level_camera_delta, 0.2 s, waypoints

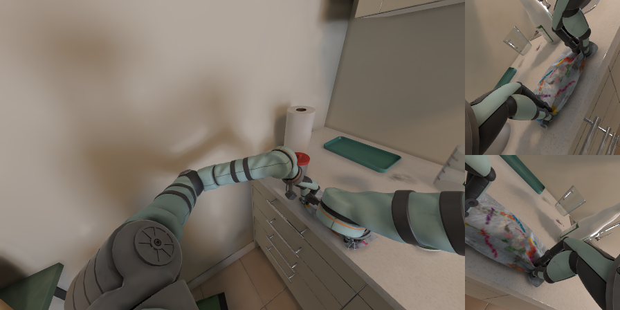R 270 443 220, 0 100 0, 97 0 25, 0, tips 13 32 105, 18 42 105, 4 38 105. L 200 443 349, 0 100 0, -99 0 -16, 0, tips 12 -34 106, 19 -43 106, 4 -42 106. Base. Head 48 28. Camera 1372, -6 55 83, 99 11 0

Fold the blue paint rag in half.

R498501499t501511494i499496497m500506499 L498500499500500500501t502486493i498506496m500497497 B500500500 E500500
